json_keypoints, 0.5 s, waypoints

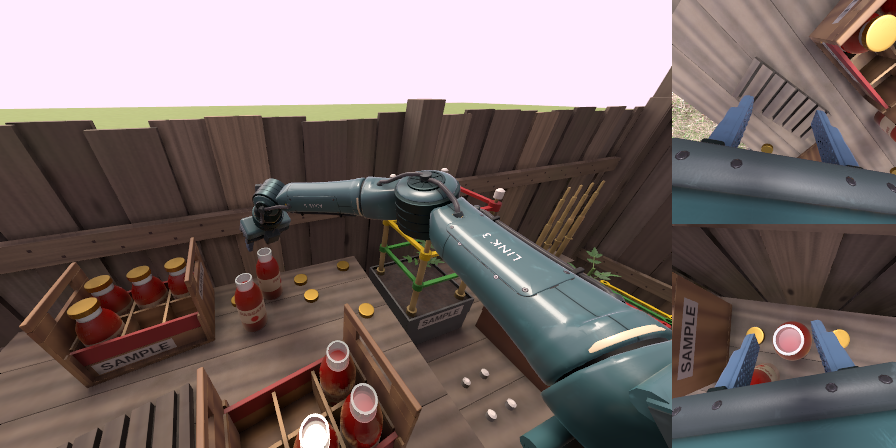R 675 -5 203, 51 20 -83, 35 -94 -1, 60. L 439 402 284, 0 -1 -100, 58 -81 0, 66. Base. Camera 114 -30 564, 82 -29 -50, -33 -94 0
{"right": {"points": [613.0, -29.1, 303.4, 660.9, 32.0, 203.6, 688.6, -42.8, 203.0]}, "left": {"points": [438.8, 403.0, 403.9, 463.7, 367.1, 284.1, 413.5, 437.5, 283.8]}, "base": [0.0, 0.0, 0.000]}

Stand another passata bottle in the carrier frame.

{"right": {"points": [612.8, -29.7, 258.3, 660.8, 31.3, 158.5, 688.5, -43.4, 158.0]}, "left": {"points": [439.1, 403.0, 403.7, 464.0, 367.1, 283.9, 413.8, 437.5, 283.6]}, "base": [-0.2, 0.0, 0.000]}
